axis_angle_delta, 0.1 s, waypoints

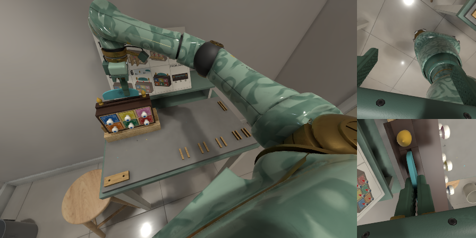R 586 -121 1029, 2 7 -100, -94 35 1, 5. L 308 274 1086, 0 0 -100, 0 -100 0, 110. Base. Head -37 49. Camera 156 -47 1305, 53 -40 -75, -61 -80 0

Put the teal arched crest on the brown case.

right position: 0.0 0.1 0.1; gripper: 0.0
left position: -0.1 0.0 0.0; rotation: 0.01 -0.99 -0.14 0.3
base: 0.0 0.0 0.0
head: 0.1 0.0
